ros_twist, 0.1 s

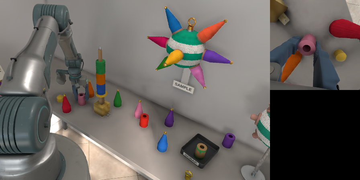R 545 400 42, 1 0 -100, -59 81 0, 43. Base. Camera -108 -385 799, 70 43 -57, 56 -83 7

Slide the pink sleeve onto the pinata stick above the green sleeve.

twist: {linear: {x: 0.000, y: -0.003, z: 0.039}, angular: {x: 0.00, y: 0.00, z: 0.00}}
gripper: {position: 0.039}
cmd_vel: {linear: {x: 0.000, y: 0.000}, angular: {z: 0.00}}
